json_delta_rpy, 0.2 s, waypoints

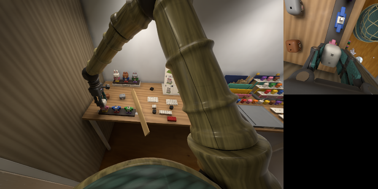R 685 121 875, 1 0 -100, -94 35 0, 45. Base. Head -16 41. Camera 131 -25 1377, 72 -21 -66, -28 -96 0

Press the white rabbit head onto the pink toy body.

{"arm": {"position": {"x": -1.3, "y": -1.7, "z": -13.2}, "rotation": {"roll": -0.2, "pitch": 0.1, "yaw": 0.0}, "grip": 0.29}, "head": {"pan": 0.2, "tilt": 0.0}}
